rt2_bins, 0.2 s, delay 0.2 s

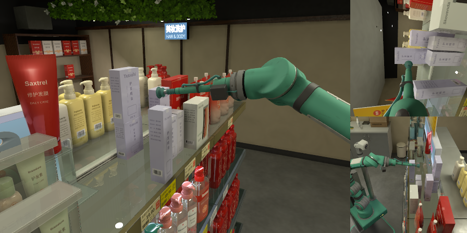R 502 318 1514, 69 71 -16, 6 -27 -96, 40. Camera -137 479 1652, 91 -29 -30, -31 -95 -1

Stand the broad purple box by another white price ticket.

0 137 135 130 133 123 128 0
